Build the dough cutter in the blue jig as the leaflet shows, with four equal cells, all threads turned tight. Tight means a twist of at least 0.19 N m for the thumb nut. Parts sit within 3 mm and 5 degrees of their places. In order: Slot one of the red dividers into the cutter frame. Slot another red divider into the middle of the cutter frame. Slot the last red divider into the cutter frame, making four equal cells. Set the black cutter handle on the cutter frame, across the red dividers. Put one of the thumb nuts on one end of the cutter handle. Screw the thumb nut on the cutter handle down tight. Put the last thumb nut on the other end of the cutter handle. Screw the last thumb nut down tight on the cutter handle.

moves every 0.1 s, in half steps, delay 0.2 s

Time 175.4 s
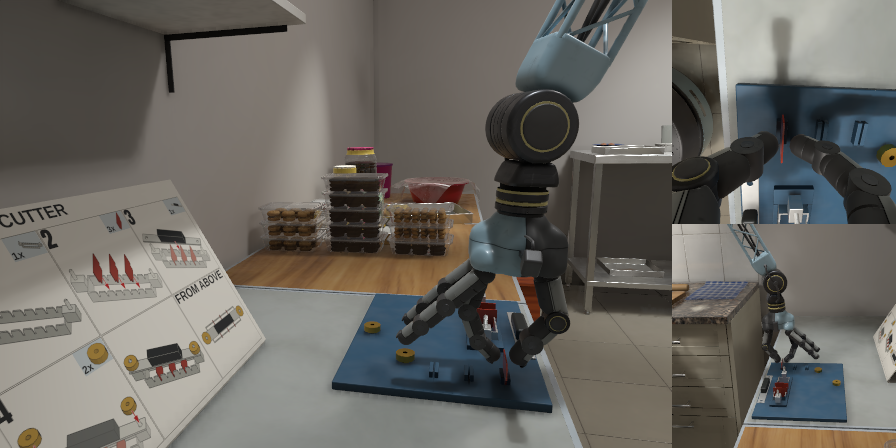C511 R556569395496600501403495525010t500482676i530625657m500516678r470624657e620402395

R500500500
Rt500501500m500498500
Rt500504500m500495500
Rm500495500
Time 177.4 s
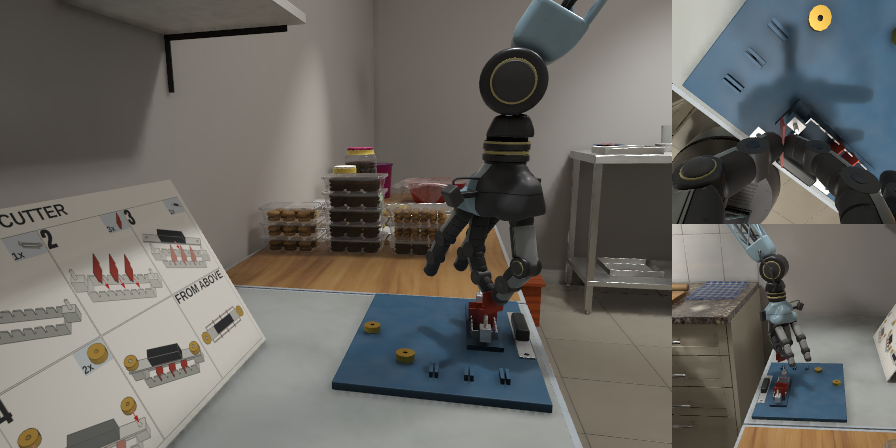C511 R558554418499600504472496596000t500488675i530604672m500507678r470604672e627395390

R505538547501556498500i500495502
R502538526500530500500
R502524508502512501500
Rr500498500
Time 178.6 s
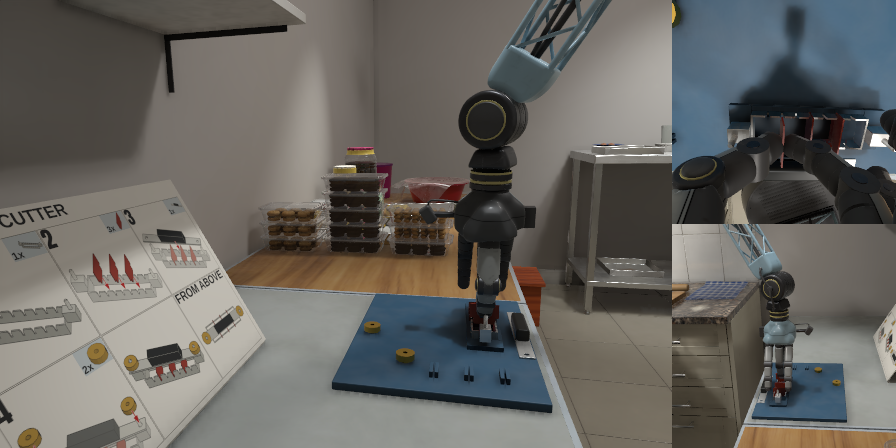C511 R560566430501600505525495597000t500488675i530595676m500507678r470595676e619404390

hold
hold
hold
Rt500504498m500494497
Rt500499500m500499500
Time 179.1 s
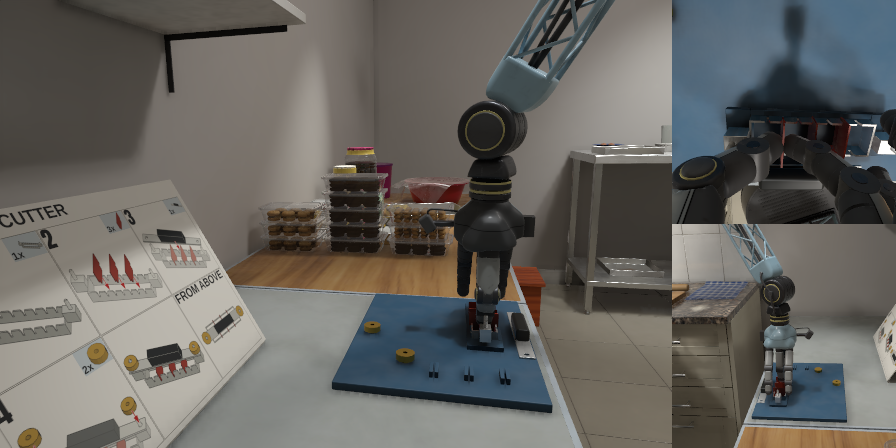C511 R560569430501600505525495597000t500488675i530595676m500507678r470595676e618406390

Rm500501500
hold
Rt500499500m500501500
hold
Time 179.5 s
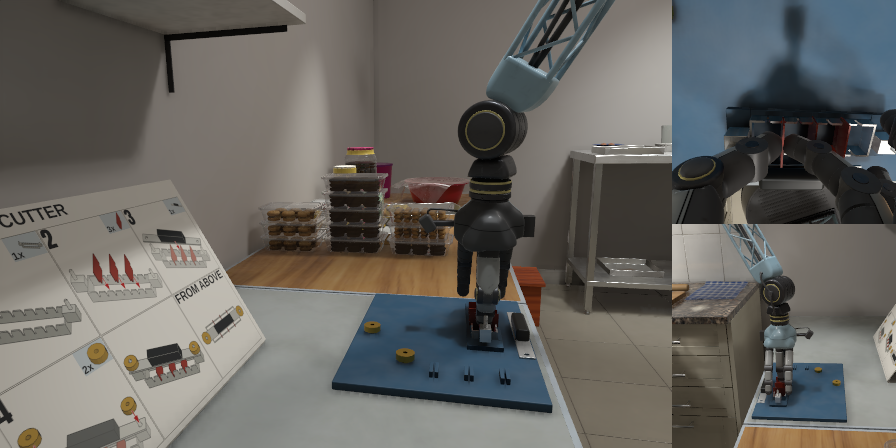C511 R560569430501600505525495597000t500486676i530595676m500509678r470595676e618406390

Rt500497500m500502500
hold
Rt500499500i500507497m500503500r500507497
Ri500516492m500503500r500517491
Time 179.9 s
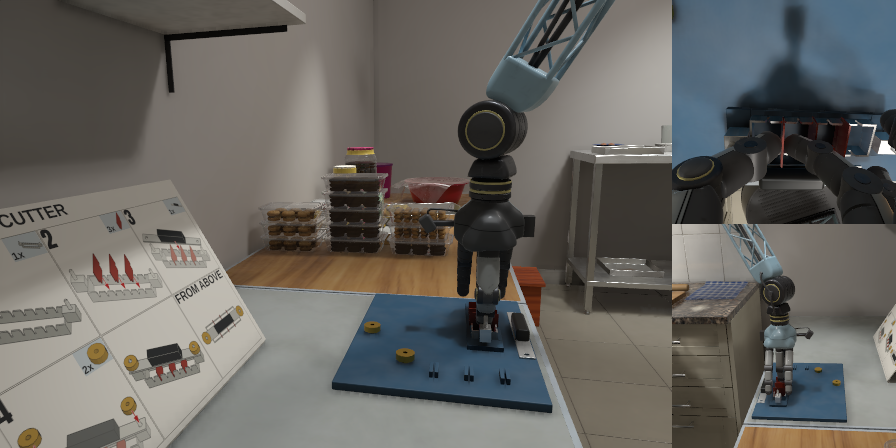C511 R560569429501600505525495597002t500485676i530595676m500510678r470595676e618406390

R502494501i500517490r500522486
R502486501i500516489r500519487
R500480500i500515489r500513490
R500480500r500508494
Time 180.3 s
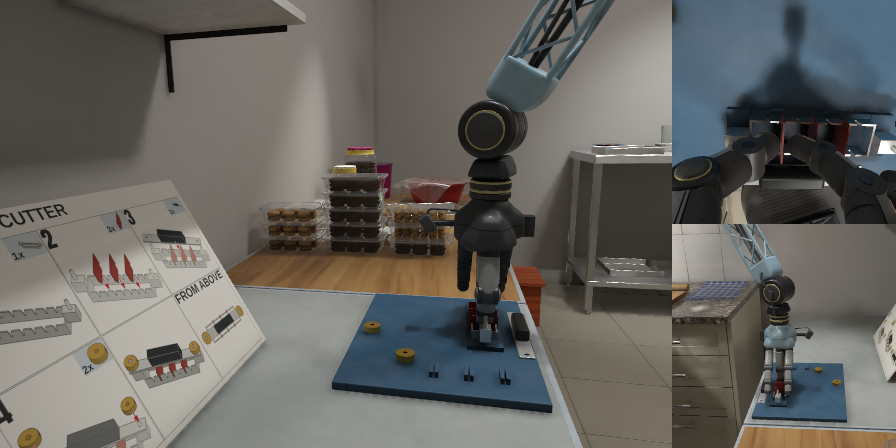C511 R560568430501600505525495597006t500484676i530610668m500513678r470613666e618405390

R501484498i500507495r500504496
Rr500502498
hold
Ri500501499r500501499
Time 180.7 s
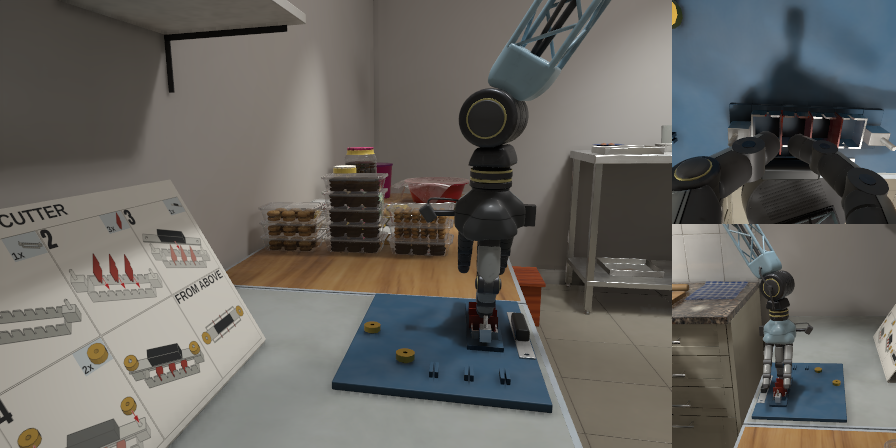C511 R560564430501600505525495597006t500484676i530624657m500514678r470623658e620403390

Ri500502498
R500492500500492500500t500496500m500504500
R502482501500478500500t500493500m500507500
R507478500498462499500t500490500i500503497m500510500
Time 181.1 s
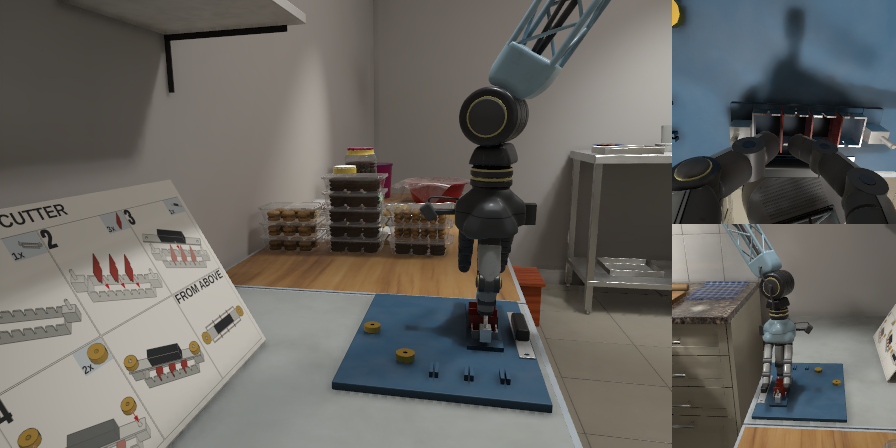C511 R560564429501600505524495597007t500484676i530623659m500514678r470624657e620403390

R510482499498444499500t500489500m500511500
R511488502500434500500t500488500m500512500
R512494501500430500500t500488500m500512500
R513498499498426499500t500488500m500512500
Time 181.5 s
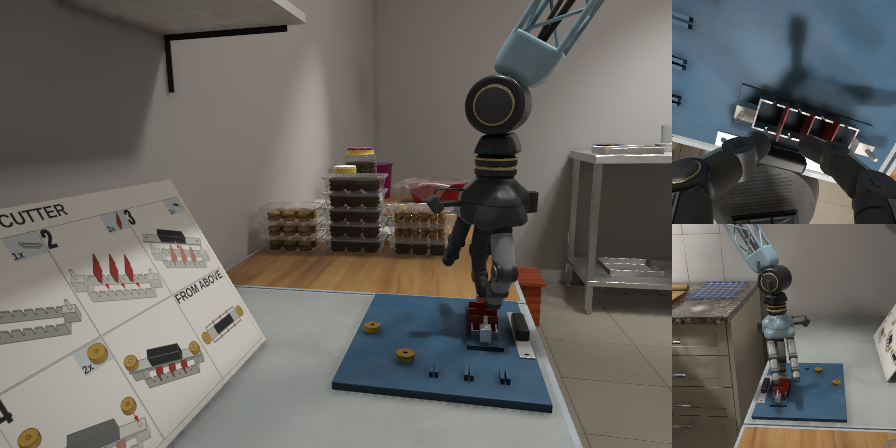C511 R561560429500600504491496600028t500473676i530622659m500525678r470624657e623399394

R513500502498420499500t500488500m500511500
R513500502498414499500t500488500m500511500
R514500500499412497500t500487500m500511500
R514500500501412498500t500487500m500512500
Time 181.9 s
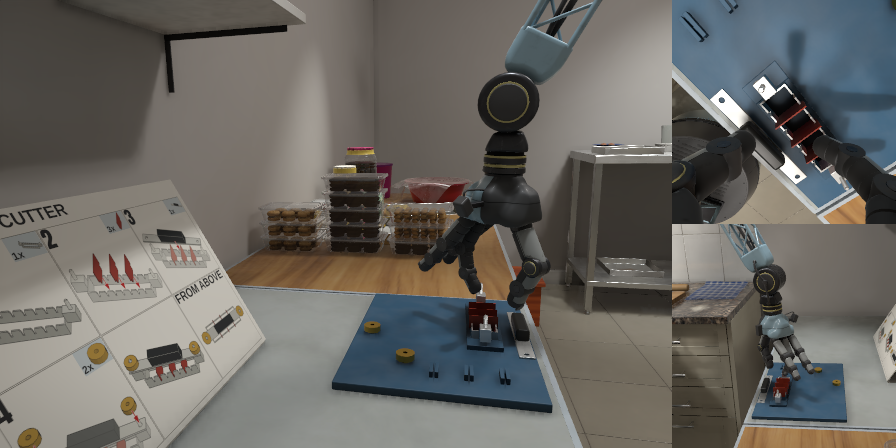C511 R564560429498600502432497573059t500458676i530622659m500541678r470624657e625393408

R514500500500412500500
R516500501498410499500
R513500502499410497500
R513500499499412497500
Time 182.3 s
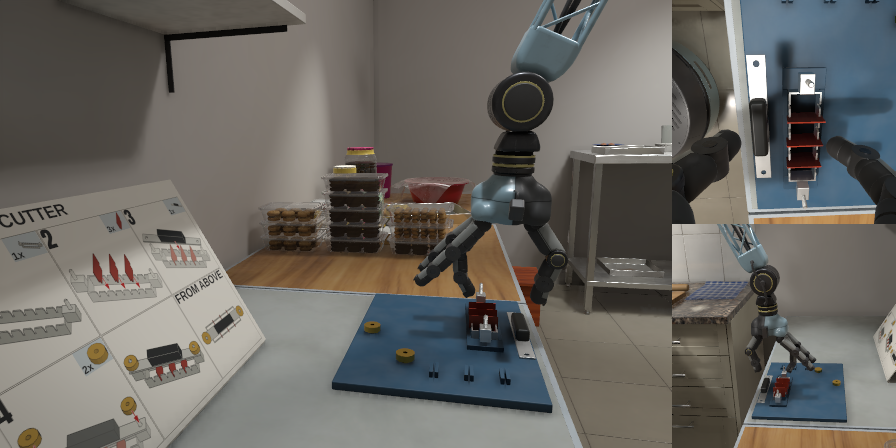C511 R567560429497600501403497523081t500447676i530622659m500552678r470624657e627391416

R513500499499412497500
R514500500501410498500
R514500500501410498500
R514500500501412498500
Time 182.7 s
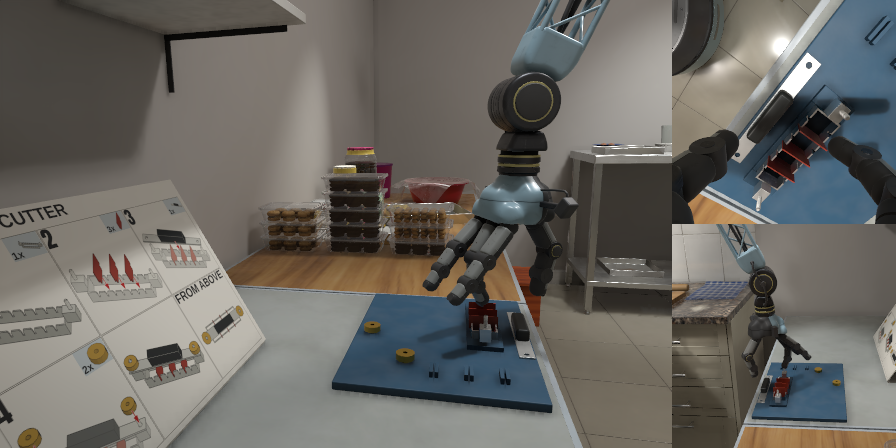C511 R570560429499600500414499449084t500445676i530622659m500552678r470624657e629390430

R513500502501414498500
R512500501501426498500
R510500499501444498500
R507500500500466500500
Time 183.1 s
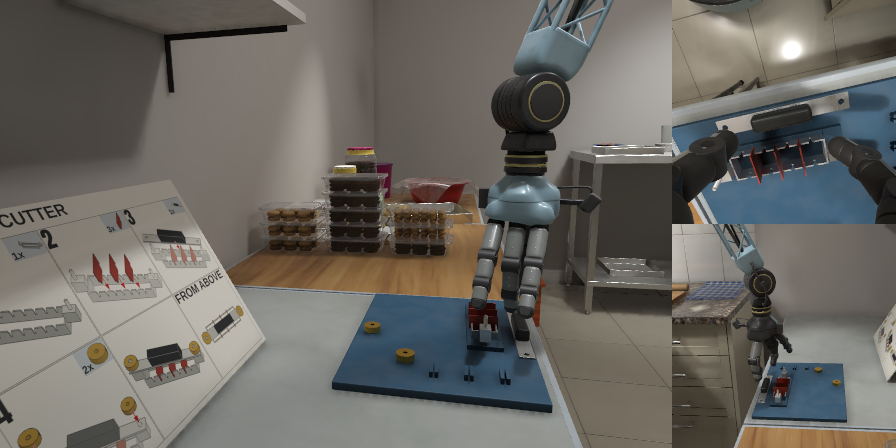C511 R573559429500600500461500408084t500445676i530622659m500552678r470624657e630390438

R503500499500486500500
hold
hold
hold
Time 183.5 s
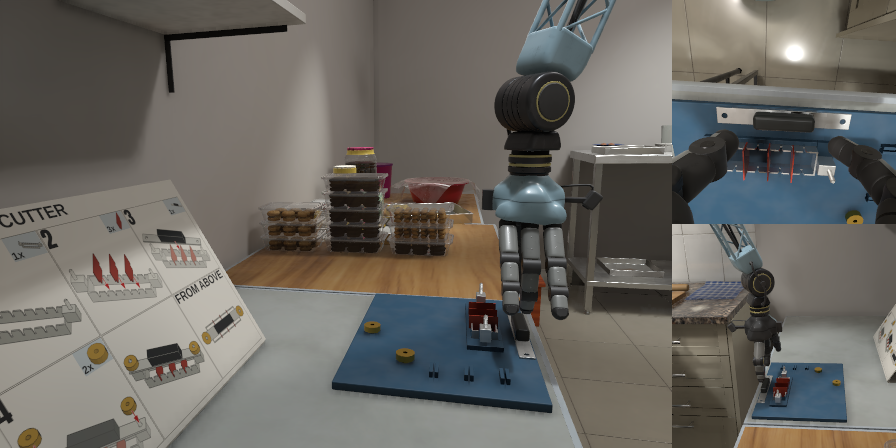C511 R574560429500600500476500403084t500445676i530622659m500552678r470624657e631390440

R500518500
R500536500
R500548500
R500546500
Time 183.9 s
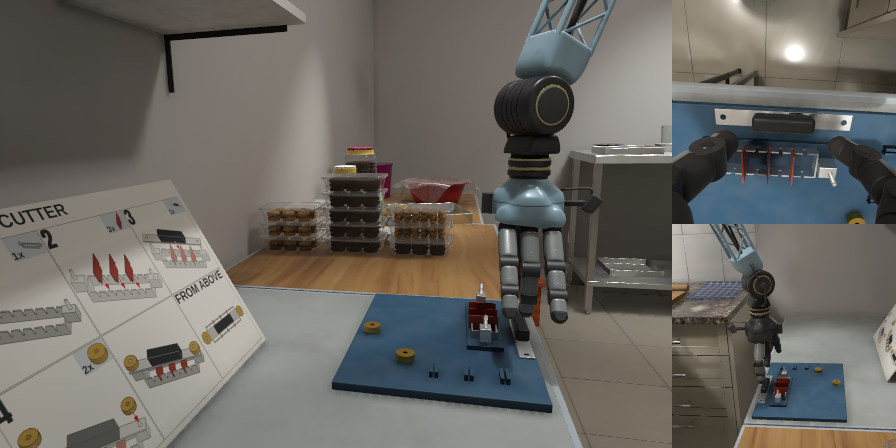C511 R574563429500600500475500403084t500445676i530622659m500552678r470624657e628392440

R501538498
R500530500
R500518500
hold
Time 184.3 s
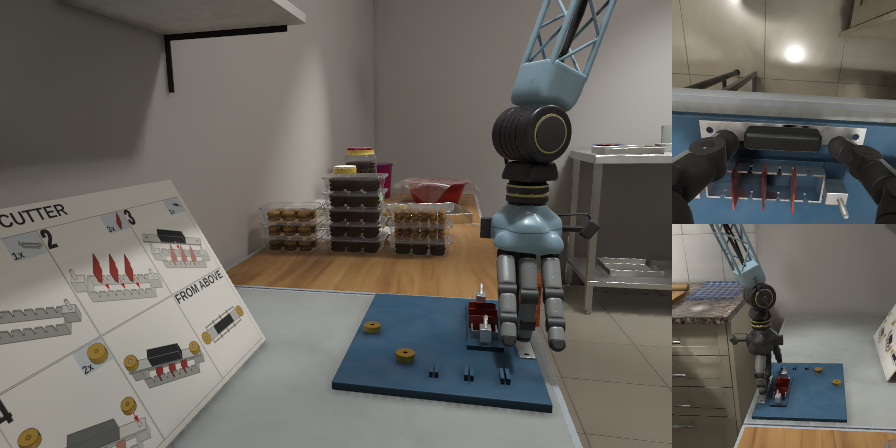C511 R574571429500600500475500403084t500445676i530622659m500552678r470624657e623397439

hold
Rm500501500
Rt500502500i500502498m500498500
Rt500505500m500495500
hold
Rt500505500i500503497m500495500
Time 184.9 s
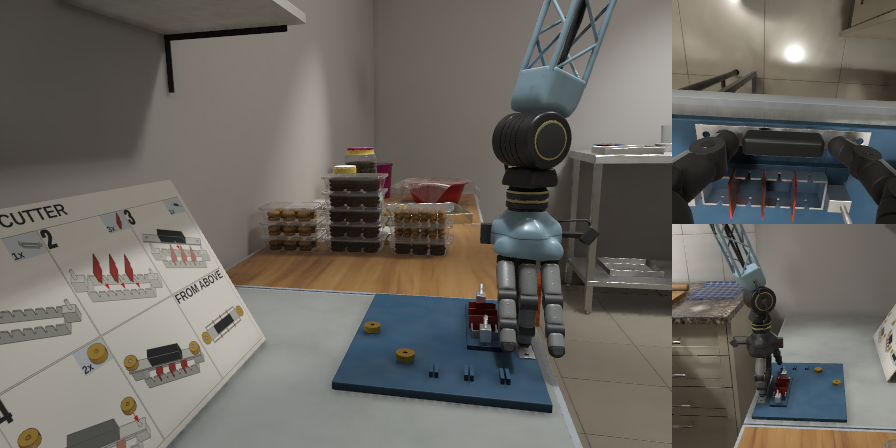C511 R574573429500600500475500403081t500447676i530621660m500551678r470624657e622398439

Rt500501500m500495500
Rt500499500m500495500
Rt500499500m500495500
Rt500504500r500499501
Rt500511499i500500499m500488498r500495504
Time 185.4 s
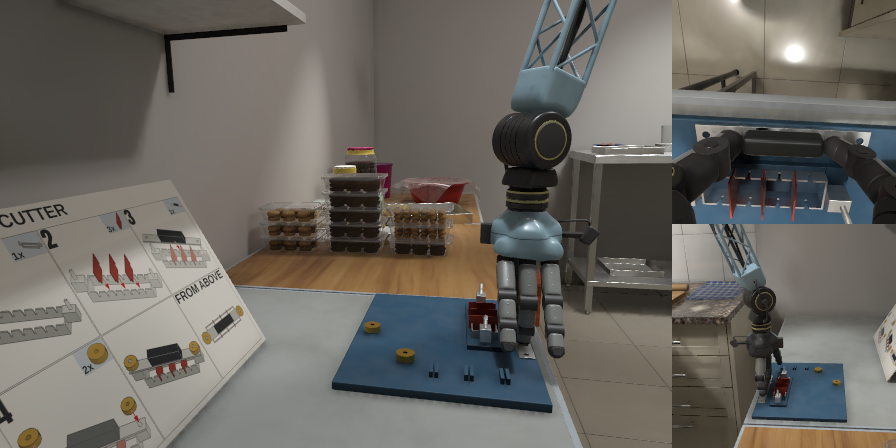C511 R574573429500600500475500403074t500449676i530621661m500546678r470624657e622398439

Rt500517498i500496503m500480496r500493506
R500496500t500516498i500494505m500478496r500492506
R500480500t500517498i500495504m500477496r500492506
R499458502i500496503r500492506
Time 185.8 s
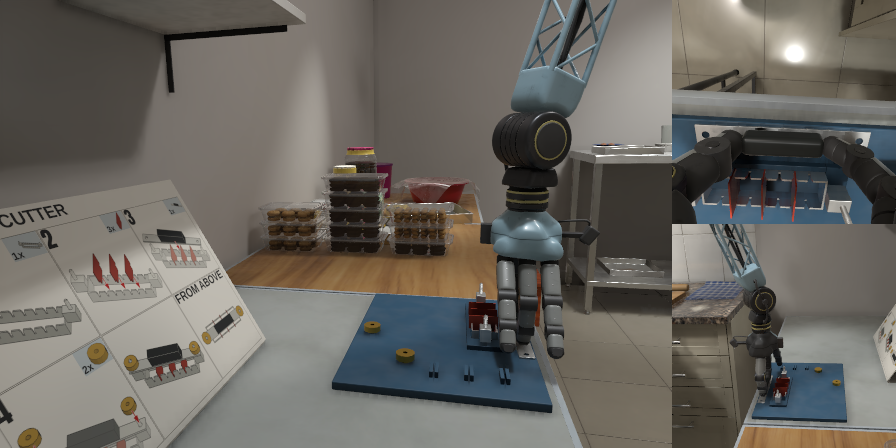C511 R574573429500600500475500403070t500451676i530615665m500545678r470619661e622398439

R489434509i500496502m500476496r500492505
R476422518i500497502r500492505
R462442525i500498501r500492505
R453476531i500495503r500492505
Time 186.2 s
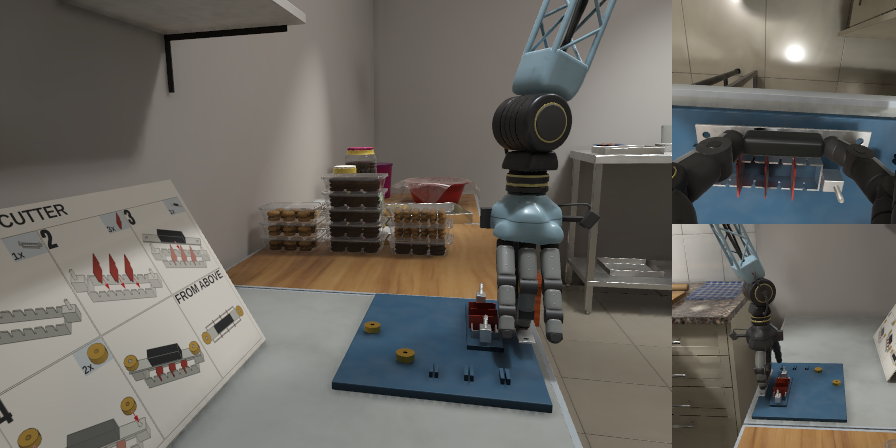C511 R572562430500600500475500403070t500452676i530609670m500545678r470609668e629391441

R458504527i500496503r500492504
R468512522500502500500i500496502r500492504
R483508511
Ri500501499r500496502
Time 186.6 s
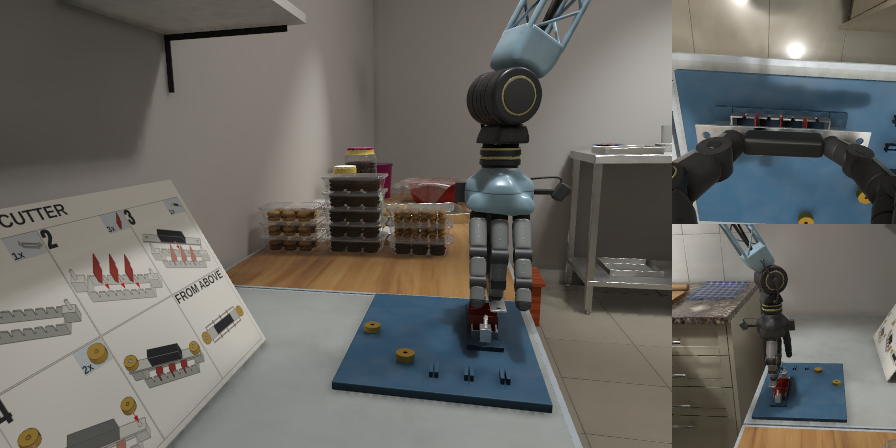C511 R563558436500600500475500403070t500452676i530606672m500545678r470599674e628394446

Ri500497501
hold
R500502500
R499506502498500499500i500495502
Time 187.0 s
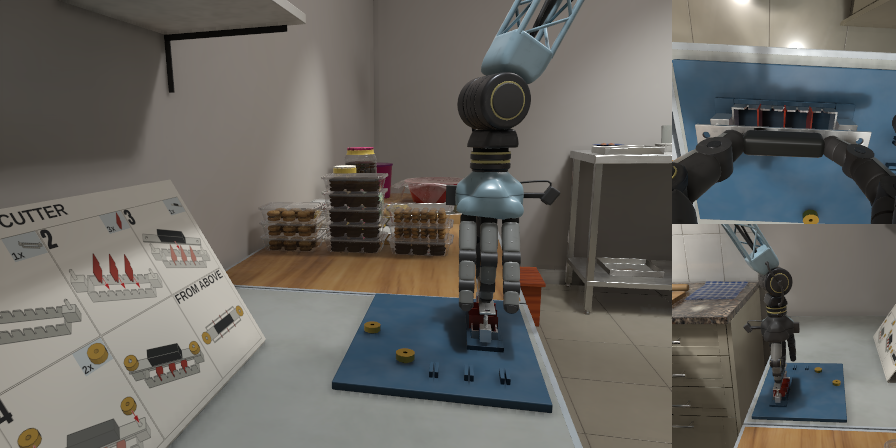C511 R562558436500600500475500403070t500452676i530602673m500545678r470595676e627394446

R497510501498500496500
R497516501i500496502
R498520499
R500522500
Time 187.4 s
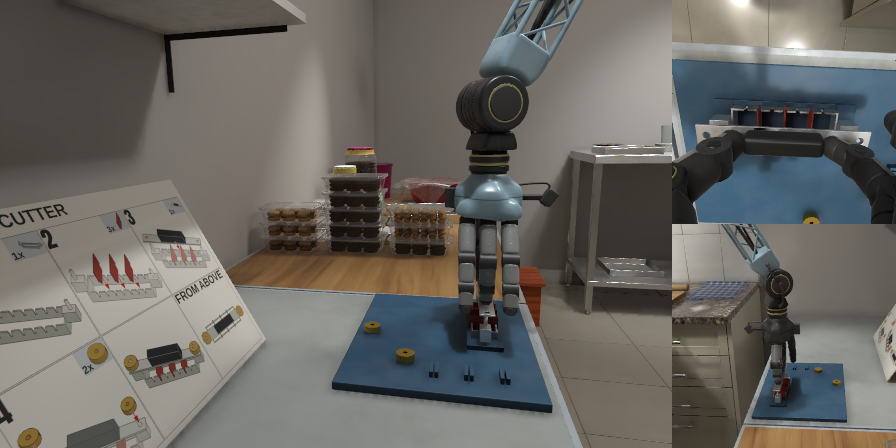C511 R561560437502600499475500403070t500452676i530597675m500545678r470595676e626396447

R502522501
R500514500
hold
hold
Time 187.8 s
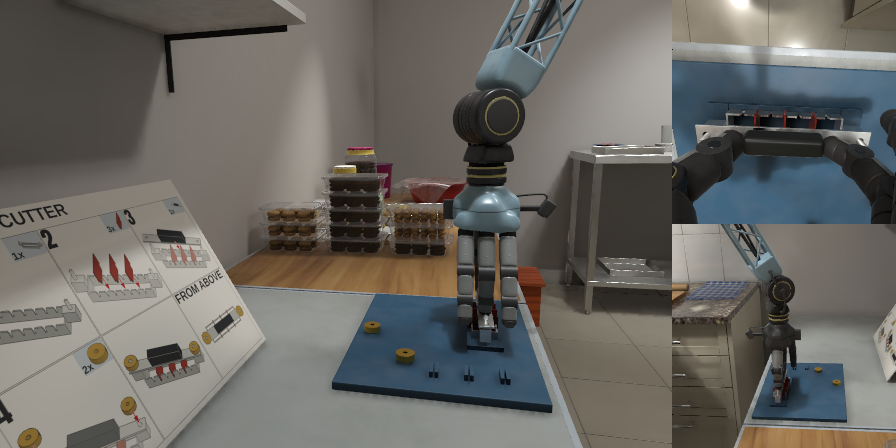C511 R561565437502600499475500403070t500452676i530595676m500545678r470595676e623399447

hold
Rt500512498m500482497
Rt500504500m500494500
Rt500499500m500501500
hold
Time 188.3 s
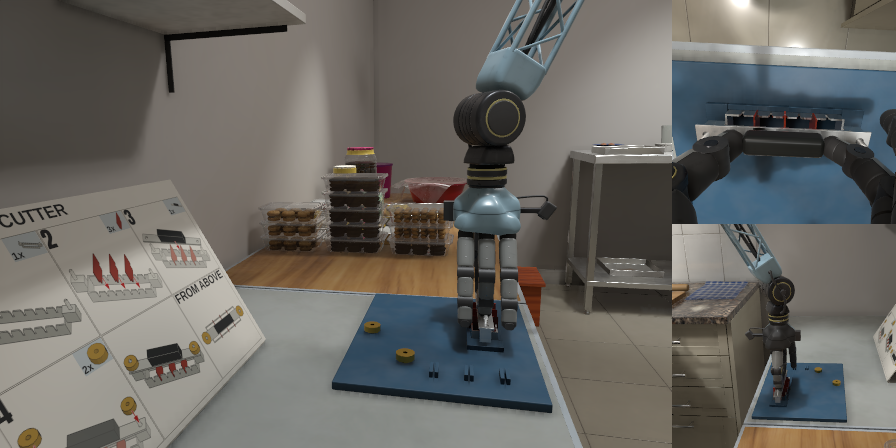C511 R561565437501600500475500403073t500450676i530595676m500546678r470595676e623399447

R500502500t500499500m500501500
R500494500t500499500
R500484500
R500476500t500482500i500528482m500499500r500530481
R500476500t500486500i500527483m500494499r500528483
R500486500t500492500i500514491m500497500r500513491
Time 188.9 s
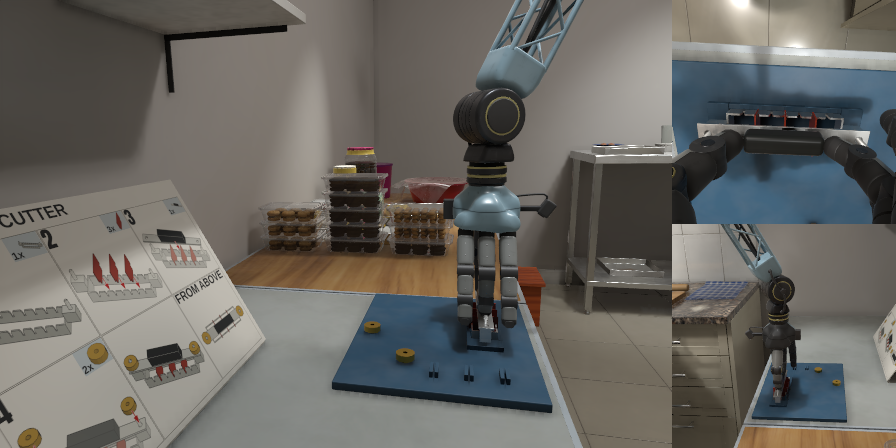C511 R561563437501600499475500403075t500449676i530596676m500548678r470596676e625397447

Rt500503500i500495504m500494499r500496503
Rt500495499i500506495m500512500r500506495
Rt500498499
Rt500501500
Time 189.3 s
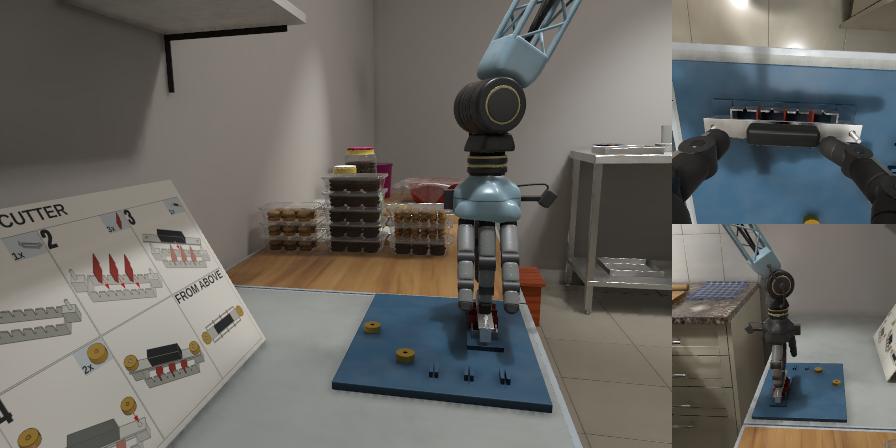C511 R561560437502600499475500403082t500438677i530616664m500543677r470616664e626396447

R498498499t500507500m500503501
R489490491500498500500t500510500m500496501
R476482479500496500500t500511499m500492500
R457482467500494500500t500511500m500490500
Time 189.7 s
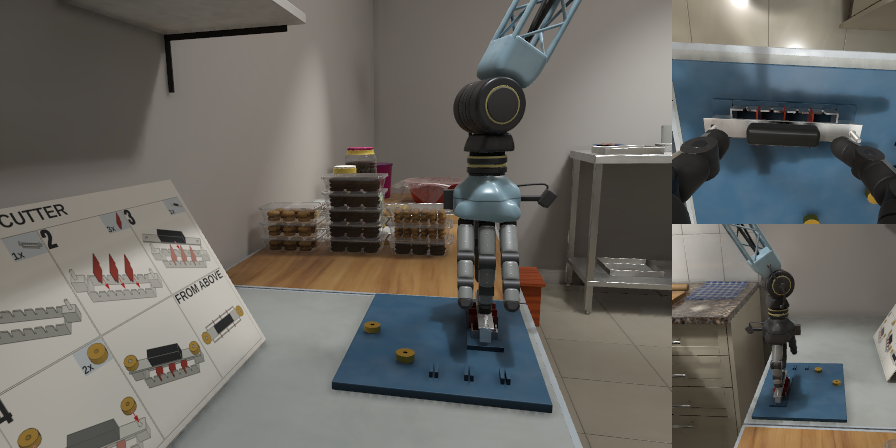C511 R561560436502600499475500403092t500439676i530624658m500555678r470625657e626396447

R445486456500494500500t500508500m500489500
R437492451502492501500t500509500m500489500
R435498450501492503500t500510500m500488500
R431500445501492503500t500512500m500488500
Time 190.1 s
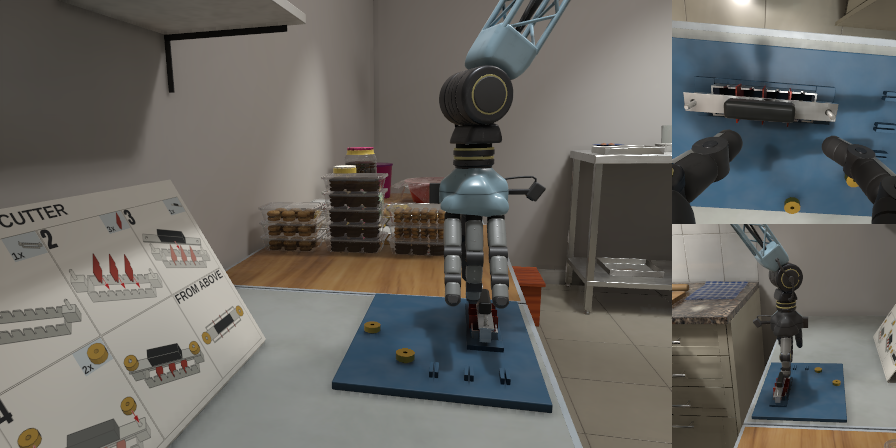C511 R551556429502600499479500402069t500451676i530624657m500543678r470625657e622399442

R427504444499490502500t500512500m500495500
R421514438499490502500t500512500m500495500
R426526441502490501500t500502499m500496499
R448534459t500505498i500498502m500487497r500498502
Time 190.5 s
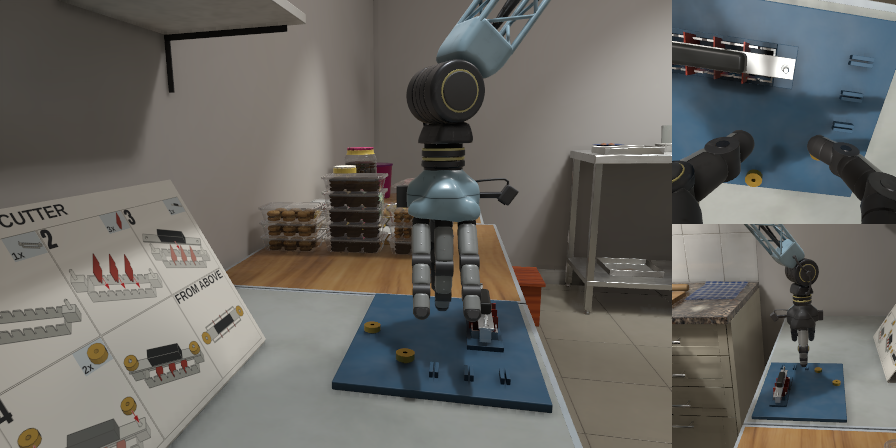C511 R538556419501600500485500401047t500462676i530624657m500532678r470625657e616404438

R472536477501496503500t500502500i500500499m500498500r500500499
R490522493t500503500i500500499m500497500r500499500
Rt500508499i500497502m500491498r500497502
Rt500501501i500504497m500503501r500504497
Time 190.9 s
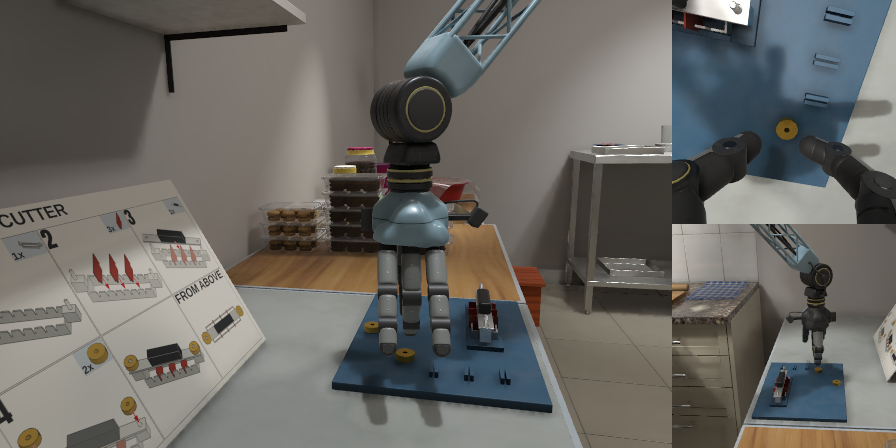C511 R526563410501600500490501401033t500468675i530623658m500524677r470623658e608415433

Ri500503497
R499504502500502500500t500498501i500507494
R498514499500508500500i500505496
R497526498500514500500r500504497
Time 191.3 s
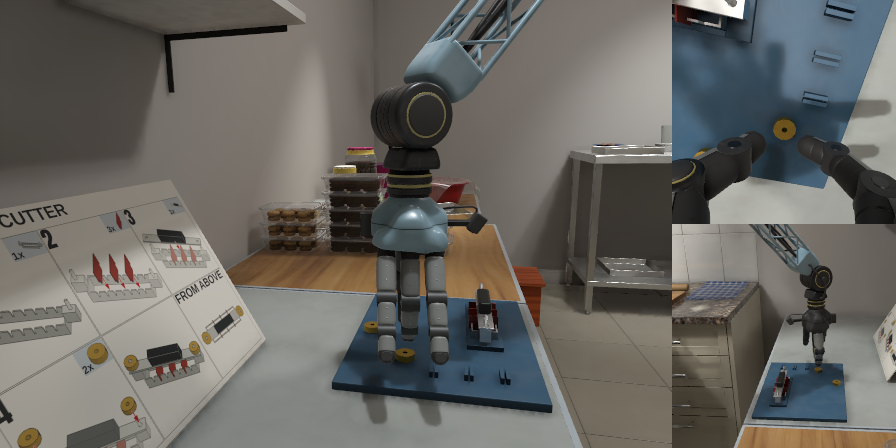C511 R526564409500600500490500401033t500470676i530619662m500526678r470621660e607416433

R497534498500512500500
R497534498500508500500i500501499r500501498
R498528499i500501499
R500522500
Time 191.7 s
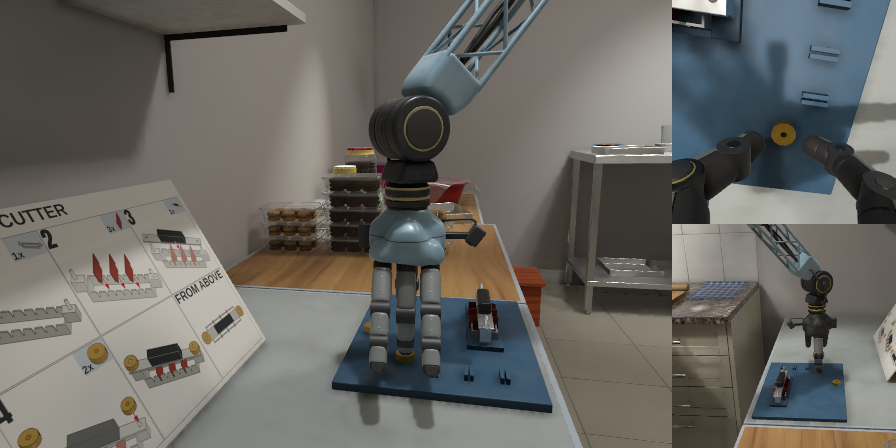C511 R525570409500600500482500402034t500470676i530624658m500528678r470624657e605420431

Rr500501500
Rr500500501
R500500500r500500501
hold
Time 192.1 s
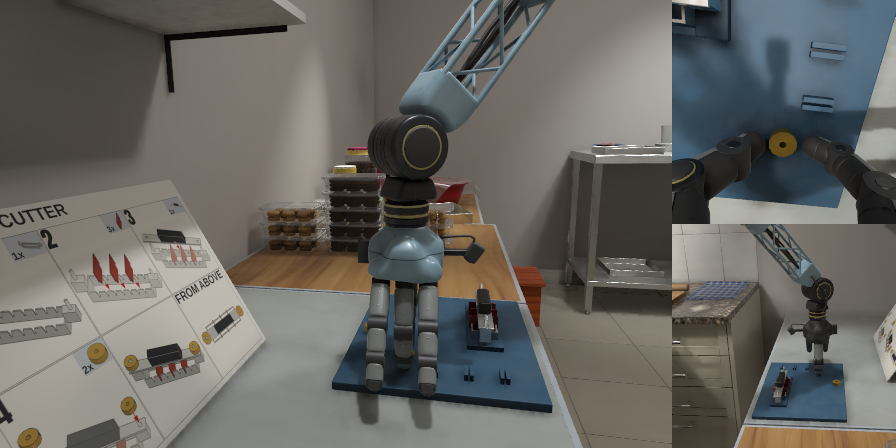C511 R525573409500600500481500402034t500470676i530625657m500528678r470626656e604422431

Rt500502500m500498500
Rt500505500m500495500
Rm500495500
Rt500505500m500494500
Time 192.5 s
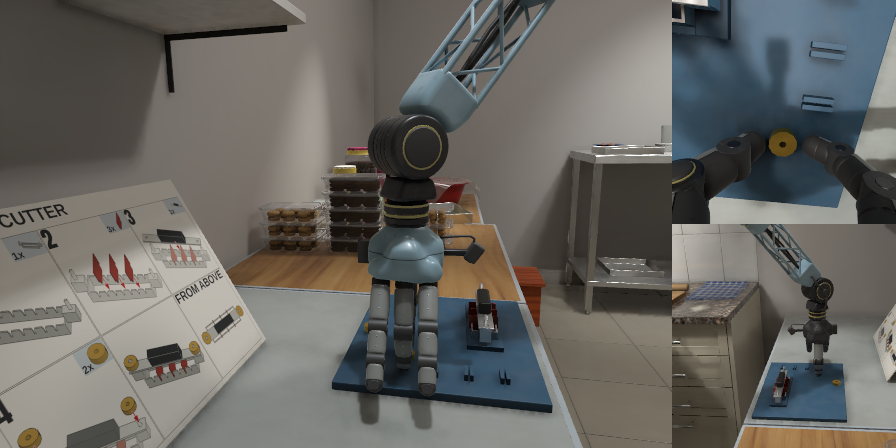C511 R525573409500600500481500402033t500471676i530625657m500527678r470623658e604422431

Rt500505500m500494500
Rt500505500m500494500
Rt500501500m500497499
Rt500504498i500497503m500492497r500499500
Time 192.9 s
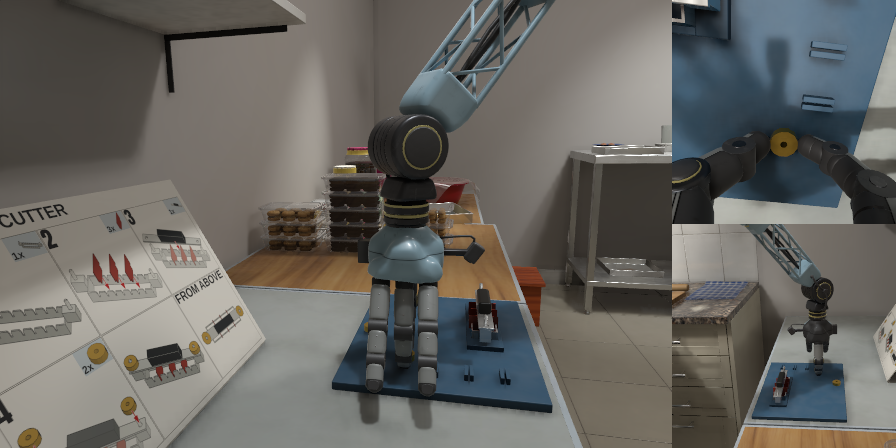C511 R525573409500600500481500402023t500476676i530625657m500522679r470623659e604422431

Rt500506497i500493506m500488495r500496504
Rt500508497i500493506m500488495r500492506
R501496498i500492506m500488496r500492506
R501480498i500492506r500492506
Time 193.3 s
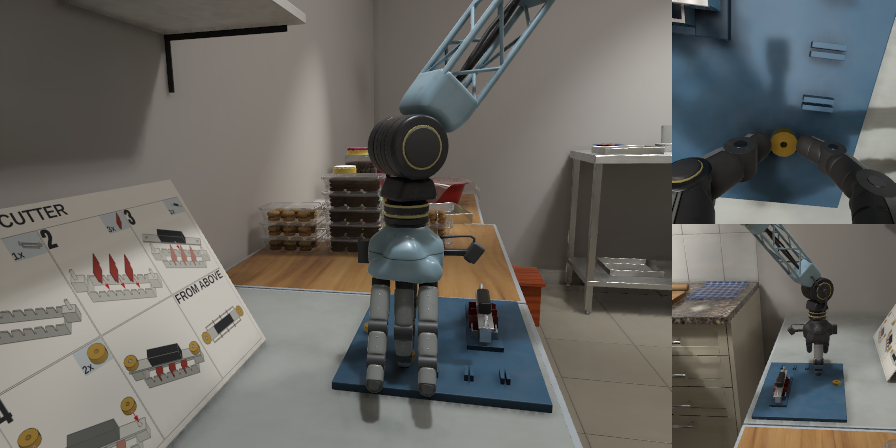C511 R525573409500600500481500402021t500476676i530620661m500521678r470619662e604422431

R503458499500494500500i500492506r500492505
R509430504500476500500i500492505r500493505
R522414507500456500500t500508497i500492505r500494503
R532428509500434500500i500493504r500495503
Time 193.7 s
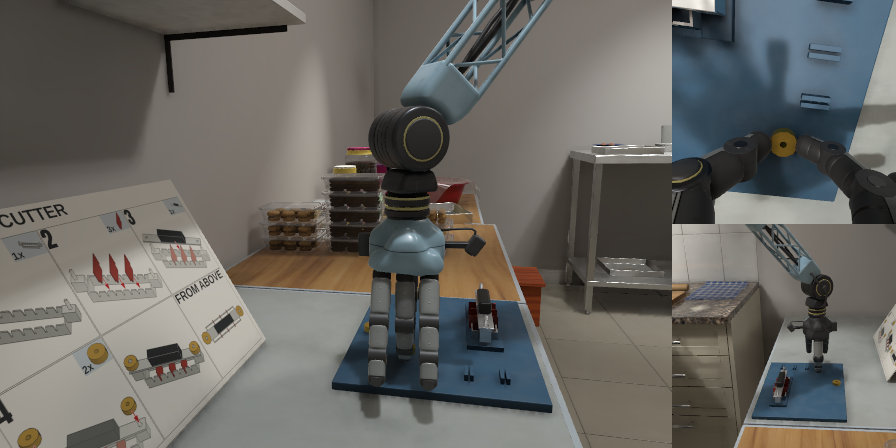C511 R526569409500600500483500402021t500476676i530612667m500521678r470610669e605419431

R539458509498418499500i500493504r500498501
R541484510499412497500i500494503r500496502
R543496512501410498500
R543500512501410498500i500496502
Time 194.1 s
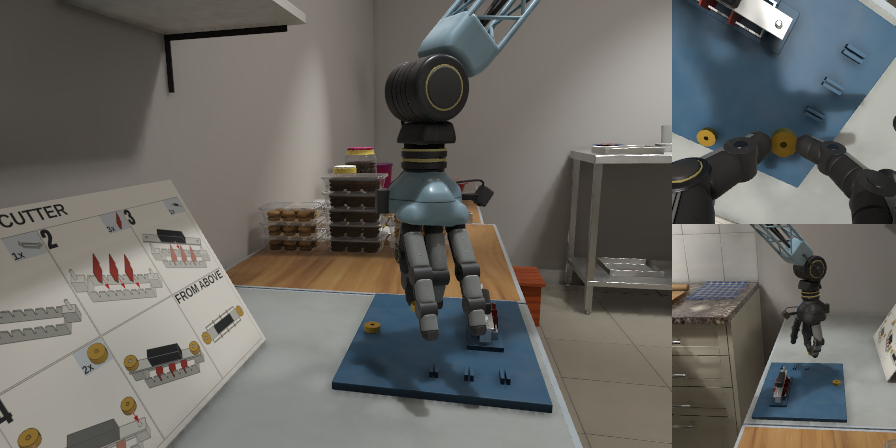C511 R533555411500600500536500407021t500477675i530602673m500521678r470604673e615408442

R543500512501412498500i500496502r500497501
R543500512500412500500
R542500509500410500500r500497501
R541500510499410497500i500498500r500496502
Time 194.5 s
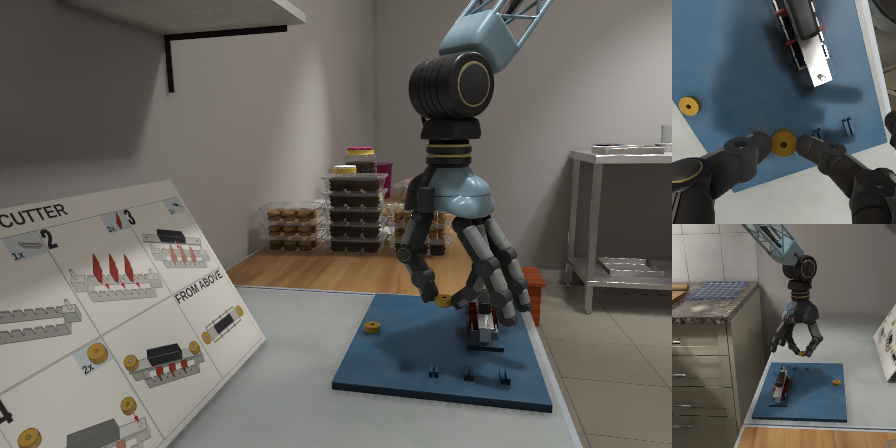C511 R542555413500600500586501449021t500477675i530597676m500521678r470599675e619406452

R541500510499412497500
R543500512501414498500
R541500510500416500500
R532500507498434499500
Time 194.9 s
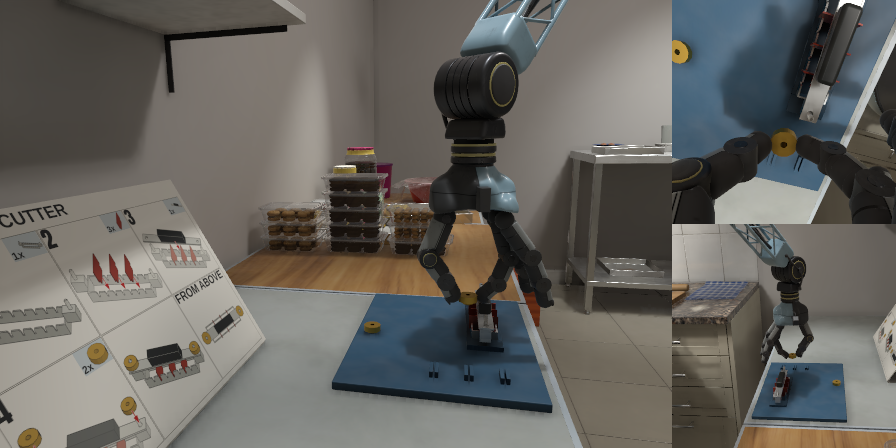C511 R551554415500600500599500514021t500477675i530594676m500521678r470595676e623407463

R521502504499454497500e510514540
R511502502501476498500e503514528
hold
hold
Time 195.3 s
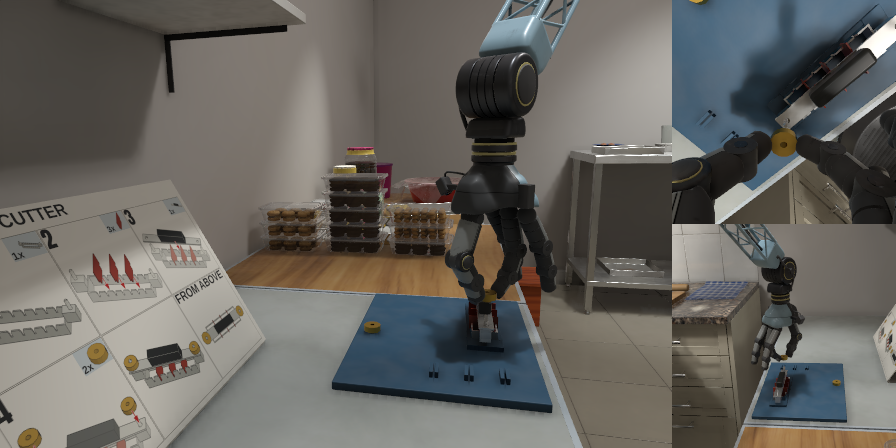C511 R557555417500600500583500555021t500477675i530595676m500521678r470594677e625409471

hold
R497508501
R495516504
R494518506
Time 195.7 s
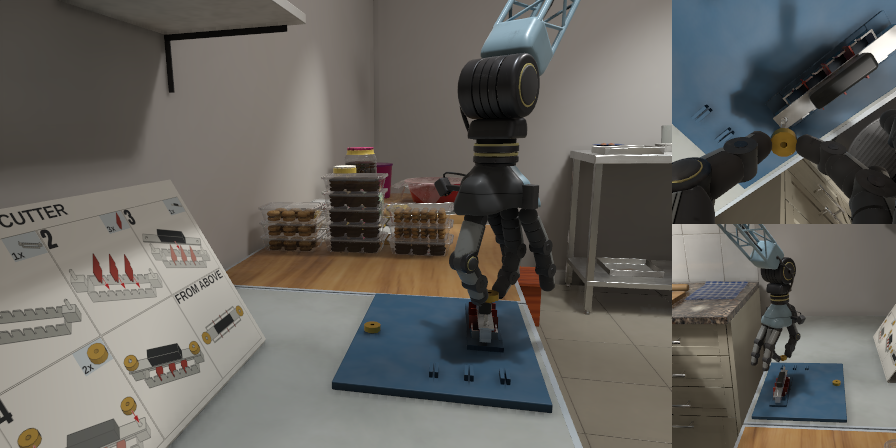C511 R557555417500600500583500556021t500477675i530595676m500521678r470594677e625409471

R497516505
R499514502
R501512498
R502510497
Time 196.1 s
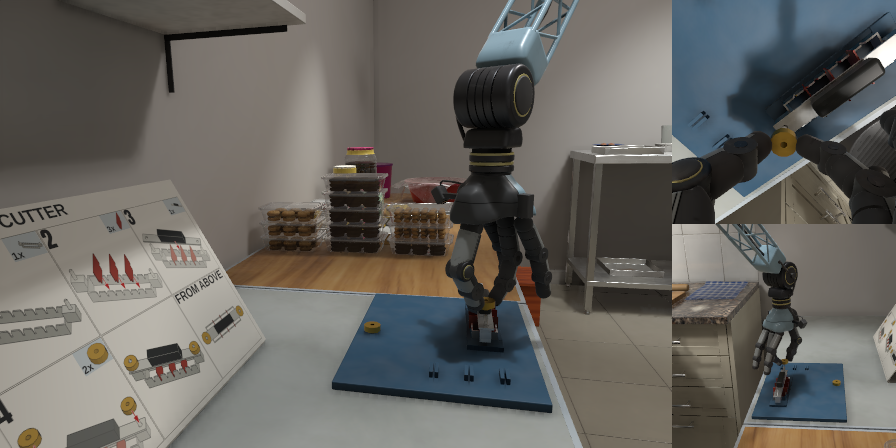C511 R556558418500600500583500556021t500477675i530595676m500521678r470594677e623412471

R504508498
R504508498
R502506497
R501506498
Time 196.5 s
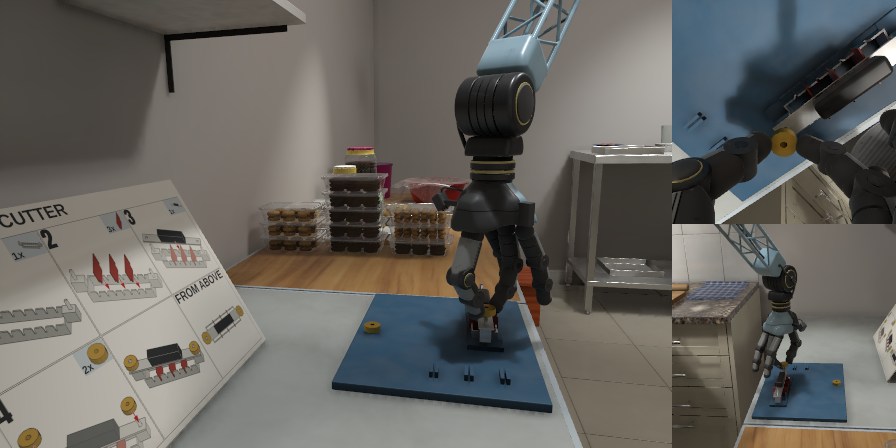C511 R557561417500600500583500556021t500477675i530595676m500521678r470594677e622413470

R500504500
hold
hold
R499506502491498496500e503532543
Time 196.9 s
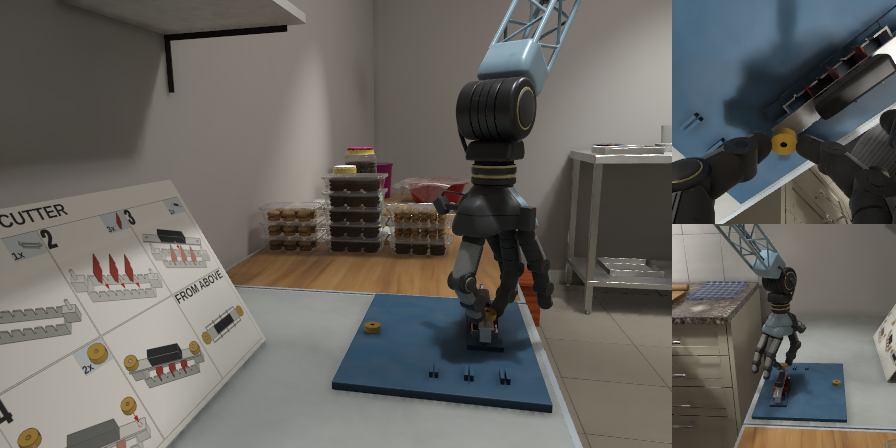C511 R557562417500600500583500556021t500477675i530595676m500521678r470594677e621413470

R497510505484498492500e502560573
R497512508488500492500e501554560
R500510500495502497500e499532531
R501506498498512499500e501510510
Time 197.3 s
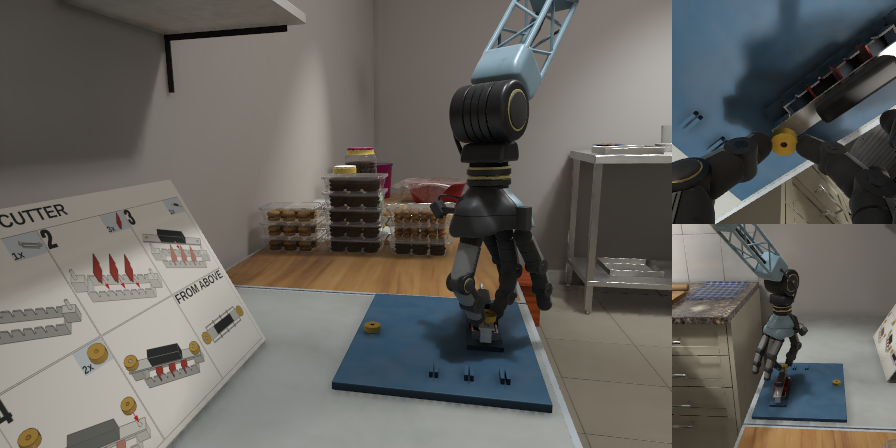C511 R556563418504600493583500556021t500477675i530595676m500521678r470594677e622421480

R502504501500526500500
R502504501500554500500
R501504498500578500500
R502504501500588500500
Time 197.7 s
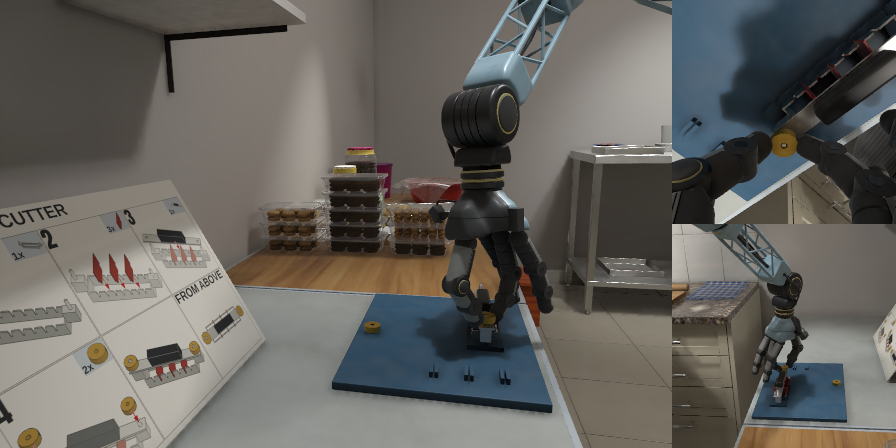C511 R556564418504600492590500544021t500477675i530595676m500521678r470594677e622420480

R502502501500590500500e501450441
R503502499500590500500
R501502498502590501500
R502502501502590501500
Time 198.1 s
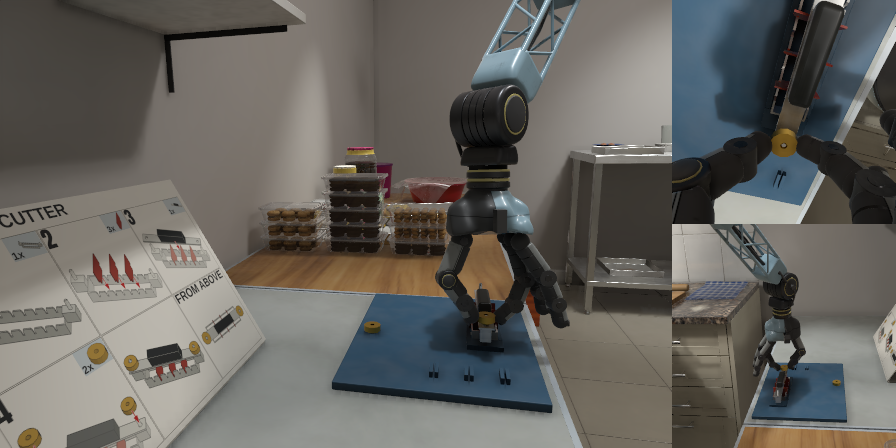C511 R556564418499600491599500490021t500477675i530595676m500521678r470594677e623413472

R501502498500592500500
R501502498499594502500
R500500500500572500500
R500500500500536500500
